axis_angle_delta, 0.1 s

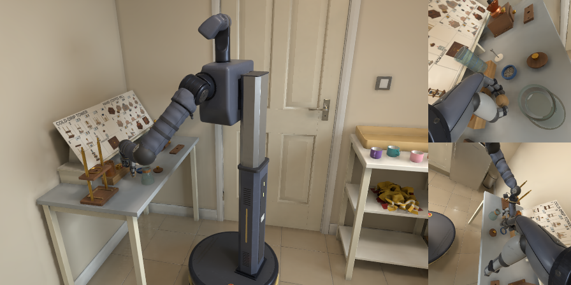R 360 -111 1047, 0 0 -100, 18 98 0, 96, tips 15 -12 123, 21 106 124, 4 106 125, -13 107 122, -28 104 102. L 517 196 811, 0 0 -100, -71 70 0, 24, tips 15 -25 124, 24 -64 125, 6 -64 125, -9 -40 59, -21 -39 53. Base. Camera -594 1241 1541, 46 -81 -36, -88 -48 -3

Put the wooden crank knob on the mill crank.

right index: 0.0 0.0 0.0
left position: 0.0 0.0 0.3; rotation: -0.65 0.75 -0.05 0.2; gripper: 1.0; thumb: 0.1 -1.6 -0.5; index: -0.1 0.9 -0.2; middle: 0.0 0.9 -0.3; ring: -0.1 -0.2 -0.2; little: 0.0 -0.1 -0.1
base: 0.0 0.0 0.0
